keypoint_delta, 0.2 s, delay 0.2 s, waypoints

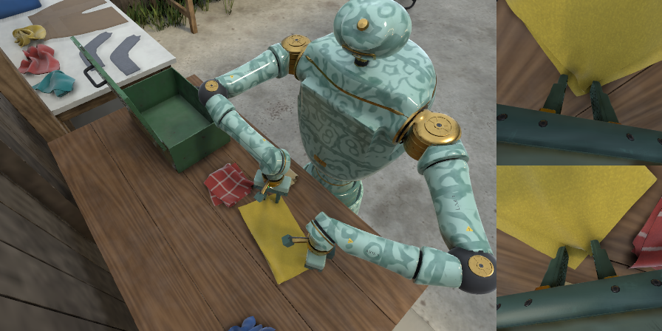R 62 842 477, 0 100 0, -95 0 30, 35. L 175 843 266, 1 100 0, 30 0 95, 35. Base. Camera 863, -2 81 59, 100 2 0

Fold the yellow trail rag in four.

R499500500501500500501500499 L500500500499501499500500499 B500500500
